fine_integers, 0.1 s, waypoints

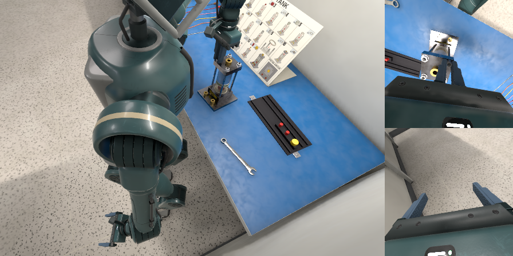R -183 -311 478, -82 -1 -57, -1 100 0, 110. L 259 196 1092, 0 0 -100, -57 82 0, 12. Base. Camera 134 -428 1568, 6 55 -84, 100 2 9
-18275,-31086,47793,117,-21821,82,11000,25891,19551,109243,9415,-29960,63,1208,0,0,0

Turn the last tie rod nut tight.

-18298,-31102,47775,119,-21790,77,11000,25692,19350,109247,1599,-31355,62,754,-48,-19,2
